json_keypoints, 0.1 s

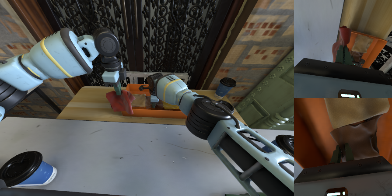R 657 -17 0, 2 1 -100, 100 0 2, 15. L 545 152 212, 0 1 -100, 100 1 0, 2. Base. Head 3 45. Camera 212 4 514, 71 4 -71, 5 -100 0
{"right": {"points": [654.3, -18.1, 120.1, 639.3, -17.2, -0.2, 674.0, -17.1, 0.5]}, "left": {"points": [544.7, 150.9, 332.1, 556.2, 152.1, 212.2, 533.8, 151.9, 212.1]}, "base": [0.0, 0.0, 0.000], "head": [0.053, 0.786]}

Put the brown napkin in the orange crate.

{"right": {"points": [652.6, -18.2, 121.1, 632.0, -17.4, 1.1, 673.8, -17.3, 1.2]}, "left": {"points": [544.6, 151.3, 332.3, 554.9, 152.4, 212.3, 534.9, 152.2, 212.2]}, "base": [-0.1, 0.3, 0.000]}
